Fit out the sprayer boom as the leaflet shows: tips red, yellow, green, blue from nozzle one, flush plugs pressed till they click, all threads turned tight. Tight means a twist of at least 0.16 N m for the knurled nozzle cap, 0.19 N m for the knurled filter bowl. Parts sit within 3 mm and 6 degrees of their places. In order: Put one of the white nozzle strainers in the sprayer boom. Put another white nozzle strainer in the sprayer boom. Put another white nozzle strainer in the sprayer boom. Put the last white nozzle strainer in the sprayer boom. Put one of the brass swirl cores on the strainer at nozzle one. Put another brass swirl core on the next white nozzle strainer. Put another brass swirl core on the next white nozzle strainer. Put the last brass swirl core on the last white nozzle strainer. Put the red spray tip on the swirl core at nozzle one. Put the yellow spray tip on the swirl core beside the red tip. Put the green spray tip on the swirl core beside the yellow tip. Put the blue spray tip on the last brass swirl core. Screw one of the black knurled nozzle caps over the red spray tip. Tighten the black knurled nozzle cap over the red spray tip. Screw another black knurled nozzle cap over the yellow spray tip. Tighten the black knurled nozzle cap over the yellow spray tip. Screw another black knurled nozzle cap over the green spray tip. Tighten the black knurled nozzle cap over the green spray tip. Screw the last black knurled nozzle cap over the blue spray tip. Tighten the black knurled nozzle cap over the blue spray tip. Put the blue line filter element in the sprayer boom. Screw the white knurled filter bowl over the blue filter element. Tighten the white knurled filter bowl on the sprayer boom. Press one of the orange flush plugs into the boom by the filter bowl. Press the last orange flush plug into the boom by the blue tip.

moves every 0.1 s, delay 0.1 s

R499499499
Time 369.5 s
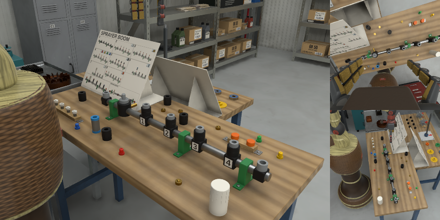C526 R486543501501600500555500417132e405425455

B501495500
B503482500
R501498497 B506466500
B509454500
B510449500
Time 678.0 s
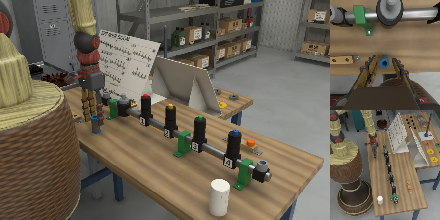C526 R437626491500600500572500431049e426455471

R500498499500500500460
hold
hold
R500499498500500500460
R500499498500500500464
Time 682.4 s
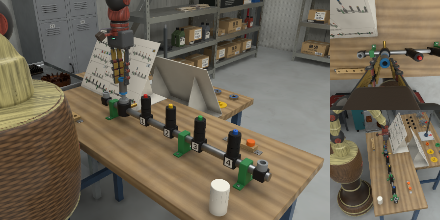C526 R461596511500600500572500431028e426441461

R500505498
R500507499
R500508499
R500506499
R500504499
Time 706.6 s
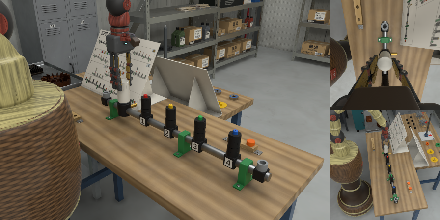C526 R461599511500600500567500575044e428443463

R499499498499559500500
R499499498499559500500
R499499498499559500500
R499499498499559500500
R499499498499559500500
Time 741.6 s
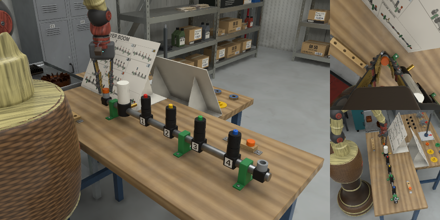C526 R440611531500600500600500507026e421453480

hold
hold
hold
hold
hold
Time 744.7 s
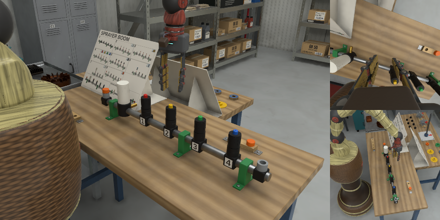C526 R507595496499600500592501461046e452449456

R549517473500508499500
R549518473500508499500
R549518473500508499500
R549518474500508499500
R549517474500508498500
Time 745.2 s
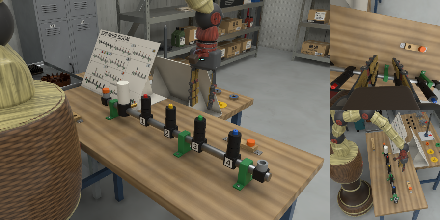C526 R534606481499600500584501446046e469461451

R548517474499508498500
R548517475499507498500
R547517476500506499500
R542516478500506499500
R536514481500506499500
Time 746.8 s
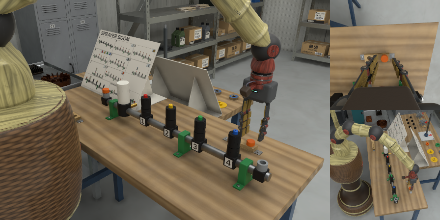C526 R572623462500600500572500431046e492487442

hold
hold
hold
hold
hold
R497498501
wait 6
R498503501
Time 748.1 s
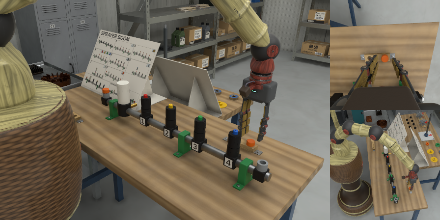C526 R572623462500600500572500431046e492487442

R498508501
R498511501
R499510500
R499507500
R498504500
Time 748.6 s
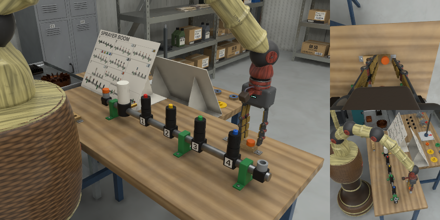C526 R572628462500600500572500431046e494490443

R498501500
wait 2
R499498500500500500460
R499498500500500500460
R499498500500500500460
hold
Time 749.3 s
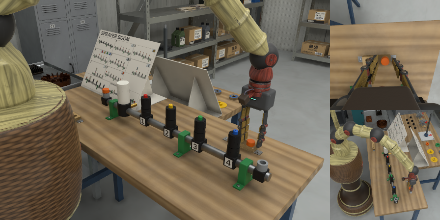C526 R572629462500600500572500431046e494491443

R498498501499500500460
R498498501499500500461
R499498501500500500500
R499498500
hold
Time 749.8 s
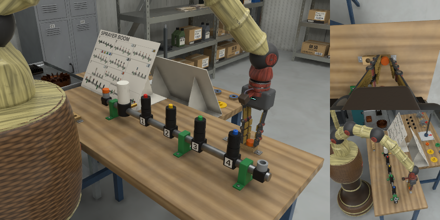C526 R572629462500600500572500431026e494492443

hold
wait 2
R498492500
R498486500
R499479498
R498476495
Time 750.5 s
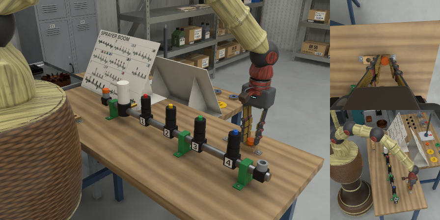C526 R572627462500600500572500431026e493490443

R498474489
R496475482
R495473474
R494469467
R493466462
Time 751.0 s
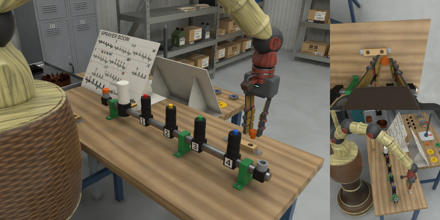C526 R571615455500600500572500431026e490480438

R493465458
R493466458
R493469459
R493476462
R494485465
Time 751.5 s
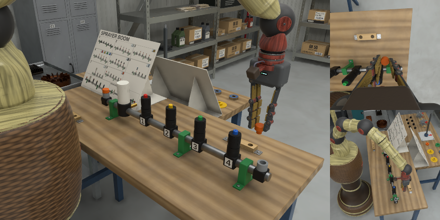C526 R568599434500600501572500431026e483467427

R494496467
R494504469
R494512471
R495516474
R496517480
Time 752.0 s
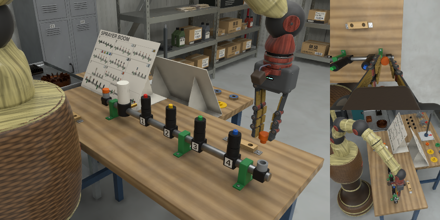C526 R566597419500600500572500431026e482466418

R497514488
R498510495
R498506499
hold
hold
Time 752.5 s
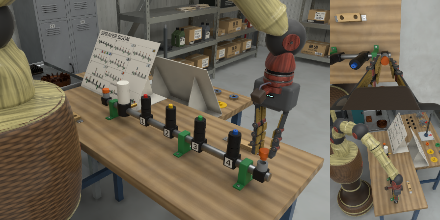C526 R565606411500600500572500431026e484469415

hold
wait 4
R499500500
R499502500
R498502500500497500500
R498501501500493500500
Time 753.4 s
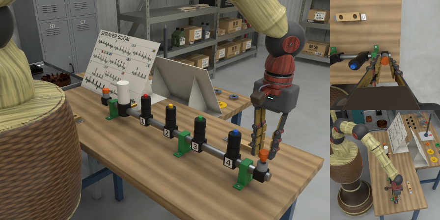C526 R565606411500600500572500431026e485470415

R499501501500485499500
R499501500500477499500
R499501500500469500500
R499500500500464500500
R499500500500463500500
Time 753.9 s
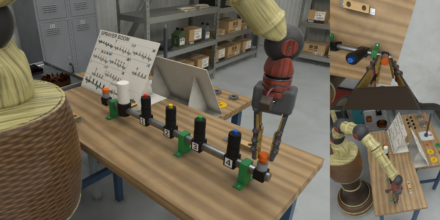C526 R565608411500600500587500451026e485471415

R499500500501466500500
R498500501501476500500
R498500501500485500500
hold
R499499500
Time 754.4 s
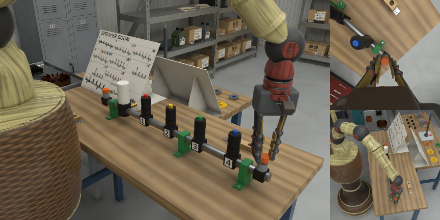C526 R565609411500600500600500505026e485472415

hold
hold
R498500500
R498503500
R498504500
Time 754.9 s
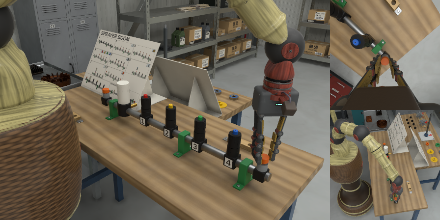C526 R565610411500600500600500506026e486472415

R498504500
R498506501500499500500
R498508501
R498510501
R498512500
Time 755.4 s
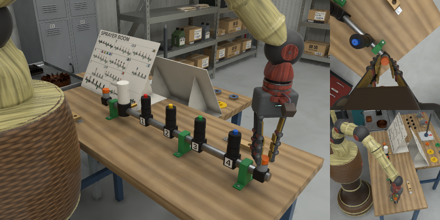C526 R565611411500600500600500507026e487473415

R498512500
R498512500
hold
hold
R498509500
R498505500
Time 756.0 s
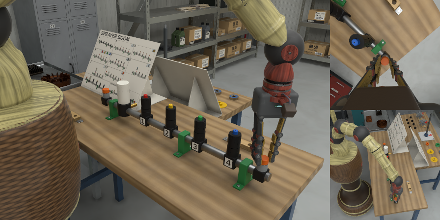C526 R565611411500600500600500507026e487474415

R498501500
R498498500
R498497500
R498495500
hold
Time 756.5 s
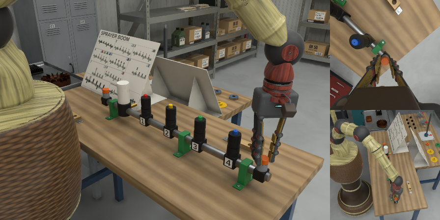C526 R565611411500600500600500507026e486473415

hold
R498497500
R498498500500500500517
hold
hold
hold
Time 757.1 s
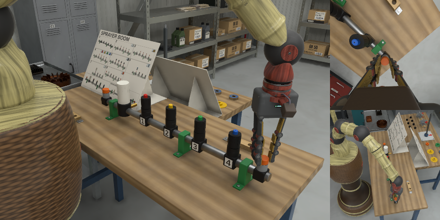C526 R565611411500600500600500507026e486472415

hold
hold
hold
hold
R499492501
R498484500500501500500
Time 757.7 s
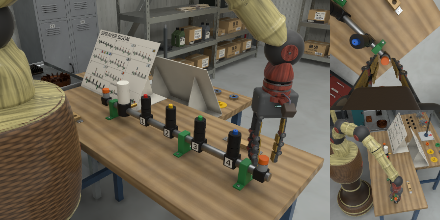C526 R565611411500600500600500507043e486473415

R498472499500507499500
R496464497500514499537
R494459494500522500500
R489459491500527501500
R488462489500530500500
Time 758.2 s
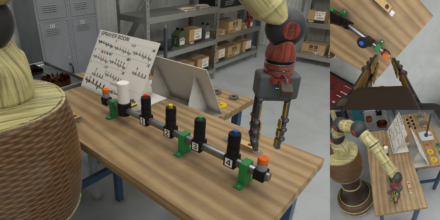C526 R563597410500600500599500489043e480464415

R488466488500532500500
R489473490500531501500
R492480493500528501500
R495487495500521501500
R496492497500513500500
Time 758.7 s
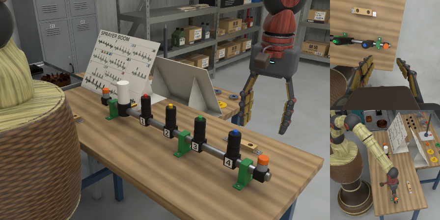C526 R559583405500600500583500444076e472454413

R497495499499506500500
hold
hold
R498498500
hold
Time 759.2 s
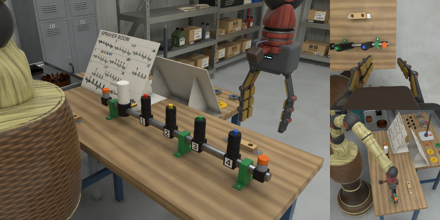C526 R558581404500600500572500431080e471453412

hold
hold
hold
hold
hold
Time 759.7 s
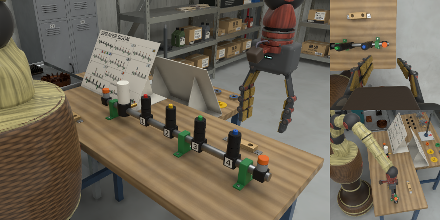C526 R558581404500600500572500431080e471453412

hold
hold
hold
hold
hold
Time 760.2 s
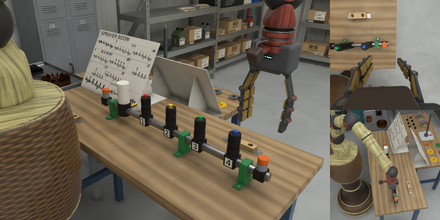C526 R558581404500600500572500431080e471453412

done
